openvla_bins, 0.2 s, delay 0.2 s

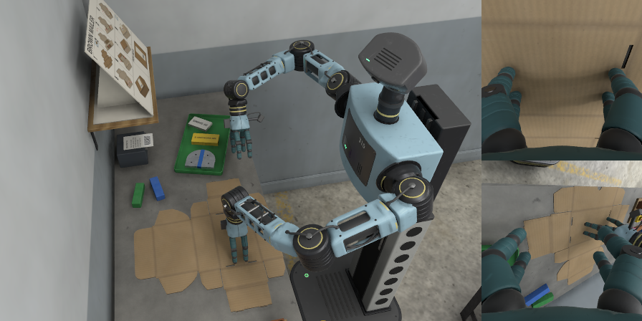R 2 -31 1555, 8 97 23, 20 21 -96, 90, tips 19 -53 131, 19 54 131, -19 54 131, -19 -53 131. L -15 272 1459, 0 70 72, 20 70 -68, 112, tips 18 67 131, 19 -67 131, -19 -67 131, -19 67 131. Base. Camera 1249, -1 -70 -72

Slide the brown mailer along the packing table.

106 141 130 109 124 130 128 128 134 128 128 123 128 128 123 128 128 133 128 150 124 132 128 128 128 236 128 128 128 128 129 129 128 128 128 128 128 128 128 128 128
